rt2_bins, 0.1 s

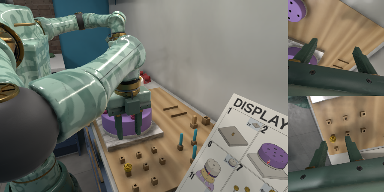R 351 -300 135, 0 0 -100, 100 10 0, 41. L 451 194 193, 5 -18 -98, 94 34 -1, 80. Base. Camera 256 -721 431, 29 87 -40, 95 -32 -1

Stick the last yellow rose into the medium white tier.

0 125 122 116 128 128 128 161 128 128 128 128 128 128 69 128 128 128
